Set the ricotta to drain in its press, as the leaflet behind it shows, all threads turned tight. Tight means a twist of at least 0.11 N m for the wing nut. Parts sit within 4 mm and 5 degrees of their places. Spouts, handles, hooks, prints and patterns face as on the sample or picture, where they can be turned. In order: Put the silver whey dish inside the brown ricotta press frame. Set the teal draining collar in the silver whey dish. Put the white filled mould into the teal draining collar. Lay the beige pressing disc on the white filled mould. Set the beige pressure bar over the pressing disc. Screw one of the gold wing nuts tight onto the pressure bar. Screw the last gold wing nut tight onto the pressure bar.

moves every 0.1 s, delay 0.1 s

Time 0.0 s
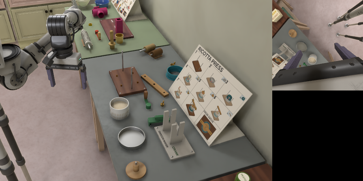C539 R445660455502599489401503515110e436634545

hold
B501502500
B504506502
B509511504
B514517506
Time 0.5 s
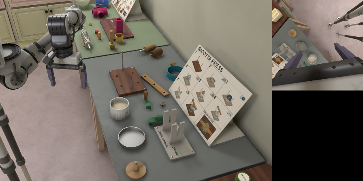C539 R445659456502599489401503515110e437634546

B519524507
B522529509
B526534510
B528537512
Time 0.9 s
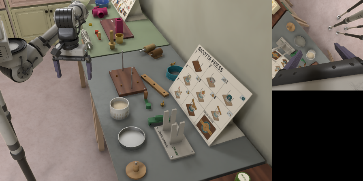C539 R448660471502599489401503513110e438634559

B531541512
B533543513
B535545514
B535546515
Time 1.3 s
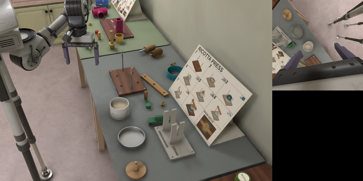C539 R452659496502599489400503509110e439634582

B535546514
B534545514
B533543513
B531541513
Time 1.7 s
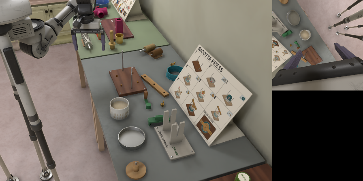C539 R456660524503599489400503505110e439634610

B529538511
B526534511
B522529509
B518524508
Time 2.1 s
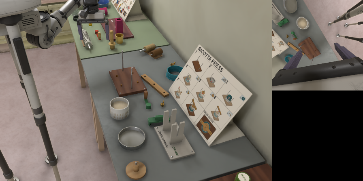C539 R459660546503599489400503502110e439634633

B514518505
B510512504
B505506502
hold
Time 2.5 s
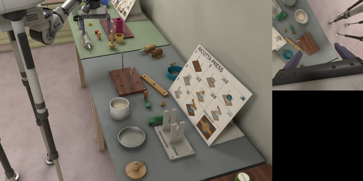C539 R460660557503599489400503501110e438634644

hold
hold
hold
hold
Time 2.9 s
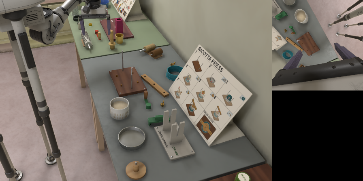C539 R459659557503599489400503501110e438634645

hold
R501503494
R503508487500499500500
R506516475499497500500
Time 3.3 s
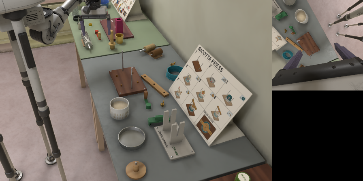C539 R460660555503599489400503500110e439634645

R509522465498494500460
R511527456496489500460e528502475
R512529452494485500460e533510472
R512531449493484499500e533511470
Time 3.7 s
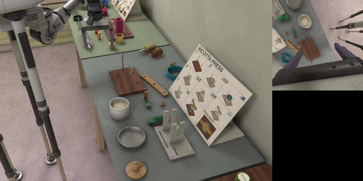C539 R463669541504599486401503489107e446632637

R513531449493483499460e534516467
R513530448493483499460e531514465
R514530448493483498460e526508463
R514530449493483497460e521502461
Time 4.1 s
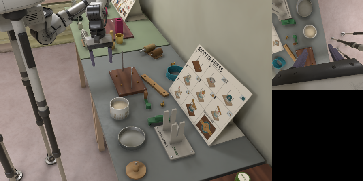C539 R469682520509597480406502466070e459638624

R513530449493483497460e519500460
R513531449493483497474
R514531449494482497500
R514530449494482497500
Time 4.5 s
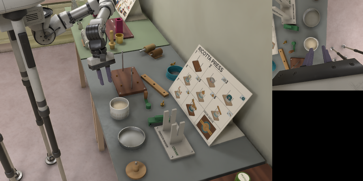C539 R474694500518595475416502445028e467638608

R515530449494483496500
R515530450494483495500
R515531451495483495500
R515531451495483495500
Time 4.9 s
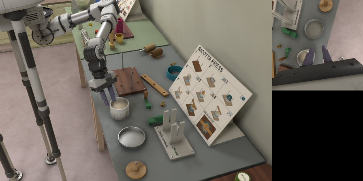C539 R480706480529592474432501427028e473640587

R516533452495483495500
R517535455496483495500
R518535459496484495500
R517533468497488496500
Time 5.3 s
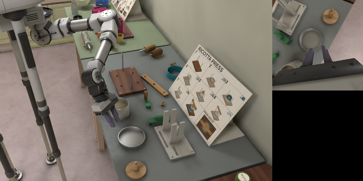C539 R486720462541588477450501413028e474647565

R515530477498493498500
R512522487499497499500
R508514493
R504506497
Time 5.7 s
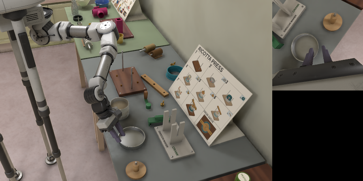C539 R492730453545587479458500409028e473655553

R501503499
hold
R500501500
hold
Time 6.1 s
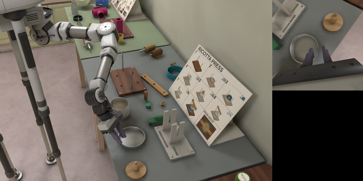C539 R492732453545587479458500409028e473657552

hold
R502506499
R505512497
R509519495
R511521495
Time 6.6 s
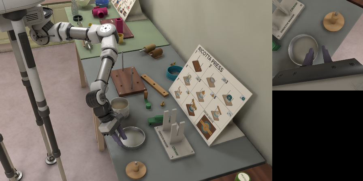C539 R494735452545587479458500409028e473658551

R509519496
R506513497
R503506499
hold
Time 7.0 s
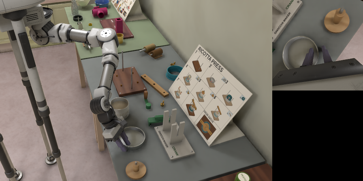C539 R497741450545587479458500409028e473663549

R501500500
R500500500500499500472
R500500500
hold
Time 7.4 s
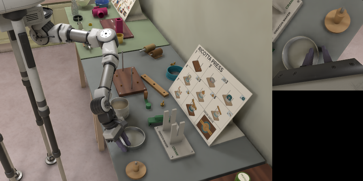C539 R497742450546587479459500409028e473664549

hold
hold
hold
hold
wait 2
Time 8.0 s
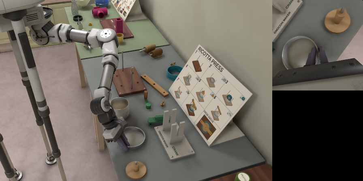C539 R497742450546587479459500409007e473664549

hold
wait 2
R500494500
R500486501
R501473506
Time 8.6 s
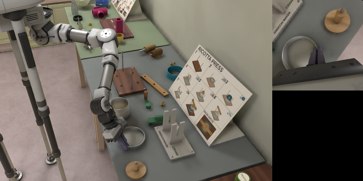C539 R497741450545587479459500409003e473663549

R501464514
R503458526501499500500
R504459536501498500500
R505462543501497500500
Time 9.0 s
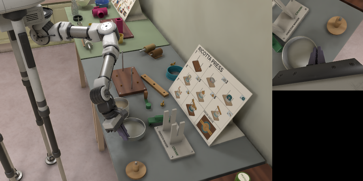C539 R497728456546587480459500409003e474656556

R506465547500496500500
R505468549500496500500
R506469550501497500500
R504470550501497500500
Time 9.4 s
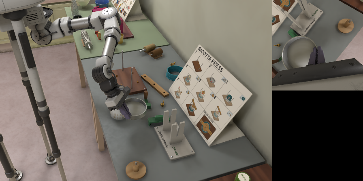C539 R500714474547587481464500407003e475645573

R504470550501496500500e494491549
R503470550500496500500e492495550
R502471551500496500500e489495549
R500470551501497500500e488501549
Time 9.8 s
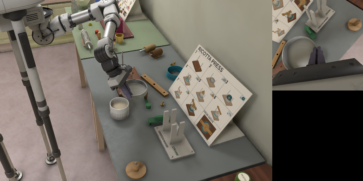C539 R501702494547587484468500405003e472640593

R499470550501497500500e486502547
R498470550500496500500e482498546
R496470550500496500500
R494472551501497500500
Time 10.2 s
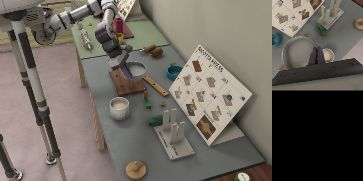C539 R501690514548587486473500404003e466640612

R492475552501497500500
R492483553501496500500
R491495553500496500500
R492514549500496500500
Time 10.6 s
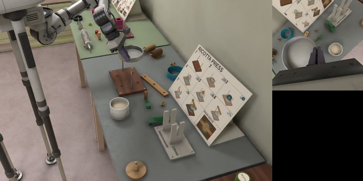C539 R498680534549587489477500403003e455637630

R493531542500497500500
R496545532501497500500
R497551523501496500500
R497555515500496500500
